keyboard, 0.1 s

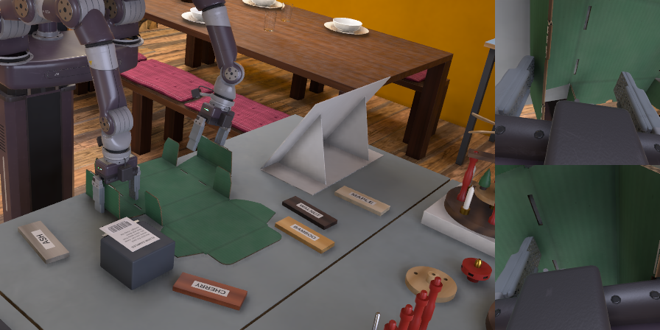R -239 832 1366, 3 100 1, -70 3 -72, 94. L -34 759 1580, -25 93 -25, -64 -36 -68, 94. Base. Camera 845, 5 45 89, 99 -12 0

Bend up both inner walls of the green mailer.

R> x1 L> d1 f9 w2 i2 l1
